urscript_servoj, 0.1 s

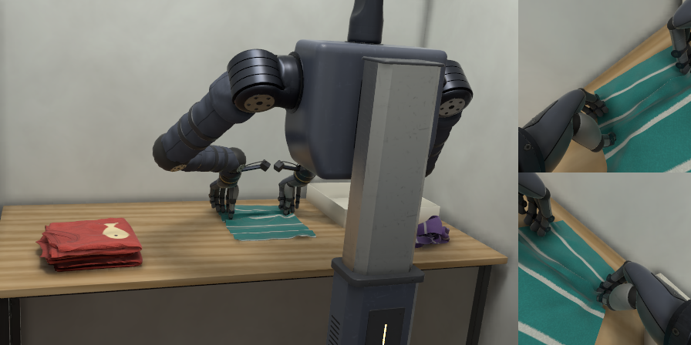R joints 43 22 -63 76 19 -55 52, 619 -90 16, 2 4 -100, 100 8 2, 0, tips 16 40 125, 22 53 126, 3 51 125, -13 47 122, -27 49 109. L joints 48 24 -73 75 22 -53 62, 622 96 16, 2 -5 -100, -100 4 -3, 41, tips 15 -19 124, 21 -74 126, 4 -74 125, -12 -75 122, -27 -76 109. Torso joints 760. Base. Camera -1134 630 610, 91 -32 -24, -32 -95 7
servoj([0.7426, 0.3798, -1.1044, 1.3205, 0.3344, -0.9632, 0.9082]) # right
rq_move(255) # right
set_thumb([0.016, 0.040, 0.125]) # right
set_index([0.022, 0.053, 0.126]) # right
set_middle([0.003, 0.051, 0.125]) # right
set_ring([-0.013, 0.047, 0.122]) # right
set_little([-0.027, 0.049, 0.109]) # right
servoj([0.8437, 0.4215, -1.2790, 1.3163, 0.3790, -0.9292, 1.0811]) # left
rq_move(146) # left
set_thumb([0.015, -0.019, 0.124]) # left
set_index([0.021, -0.074, 0.126]) # left
set_middle([0.004, -0.074, 0.125]) # left
set_ring([-0.012, -0.075, 0.122]) # left
set_little([-0.027, -0.076, 0.109]) # left
set_torso([0.760])
set_base([0.000, 0.000, 0.0000])

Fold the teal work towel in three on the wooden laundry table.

servoj([0.7425, 0.3780, -1.1053, 1.3148, 0.3343, -0.9601, 0.9069]) # right
set_thumb([0.016, 0.057, 0.119]) # right
set_index([0.020, 0.043, 0.123]) # right
set_middle([0.004, 0.047, 0.123]) # right
set_ring([-0.013, 0.046, 0.122]) # right
set_little([-0.028, 0.049, 0.109]) # right
servoj([0.8543, 0.4225, -1.2739, 1.3219, 0.3905, -0.9399, 1.0722]) # left
rq_move(143) # left
set_thumb([0.014, -0.018, 0.124]) # left
set_index([0.021, -0.075, 0.126]) # left
set_middle([0.004, -0.074, 0.126]) # left
set_little([-0.027, -0.077, 0.109]) # left
